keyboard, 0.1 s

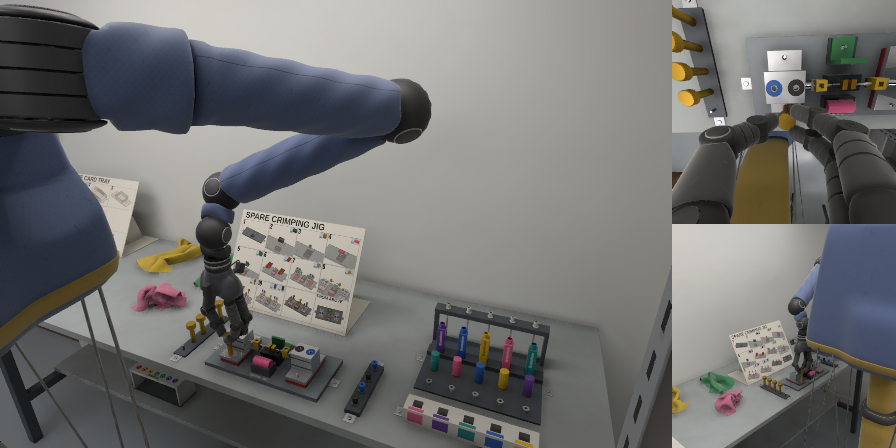R -284 641 886, -1 100 0, 86 1 -50, 12, tips 0 -18 176, 15 17 177, -15 17 177. Base. Camera 1543, -1 38 92, 100 3 0

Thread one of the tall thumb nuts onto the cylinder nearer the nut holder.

> e10 x12
